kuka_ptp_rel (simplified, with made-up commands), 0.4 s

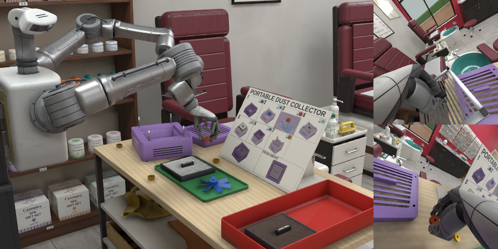R joints 103 29 -107 73 -104 68 -79, 718 -40 61, 0 0 -100, 87 -49 0, 20, tips 16 33 134, 25 68 135, 7 69 135, -11 47 60. L joints 108 53 -106 71 -94 60 -116, 780 219 204, 0 0 -100, -94 -34 0, 7, tips 16 -37 134, 25 -60 135, 7 -60 134, -11 -47 60. Torso joints 644. Base. Camera -277 -1427 669, 52 80 -31, 84 -55 -1

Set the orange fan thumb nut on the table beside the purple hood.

R: PTP_REL {A1 -2.67, A2 -2.73, A3 -1.94, A4 -3.22, A5 -0.58, A6 -1.31, A7 2.04}
R: GRIP(4.5)
R: SET_thumb({thumb_x 0.1, thumb_y -2.7, thumb_z 0.9})
L: PTP_REL {A1 -0.07, A2 -0.01, A3 -0.06, A4 0.12, A5 -0.12, A6 -0.11, A7 0.18}
L: GRIP(0.0)
SET_torso({t1 1.6})
